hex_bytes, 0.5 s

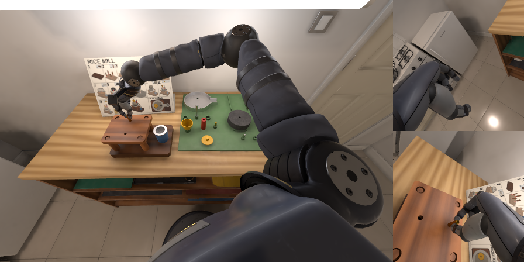R -297 399 402, -1 100 2, -97 -2 26, 0, tips 15 36 124, 16 56 125, 7 45 63, -10 43 56, -22 42 51. L -555 352 -145, 0 100 0, 89 0 -46, 37, tips 15 -11 124, 15 -83 125, 6 -44 74, -10 -40 66, -21 -39 60. Base. Head -34 52. Camera 552, 0 78 62, 100 0 0

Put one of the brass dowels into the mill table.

80A7F687C800800800FFF8008008008008008008008008008008008008008008008008008008008008009CA800800800800800800800800800800800800800800800800800800800800
